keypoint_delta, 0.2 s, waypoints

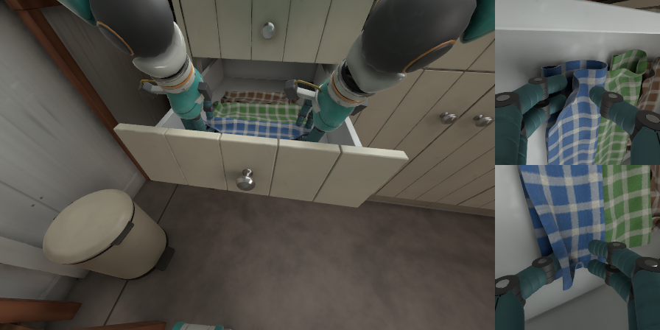R 130 232 311, -7 86 50, 20 -48 85, 22, tips 0 -20 146, 12 19 147, -12 18 146. L -97 231 342, 8 87 48, 14 -49 86, 22, tips 0 21 146, 12 -19 146, -12 -18 146. Base. Head 7 49. Camera 893, 0 75 66, 100 0 0

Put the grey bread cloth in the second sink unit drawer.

R501498501499499500498504493t500502500i500499500m500500500 L500498501499505493500499500t500498500i500501501m500500501 B500500500
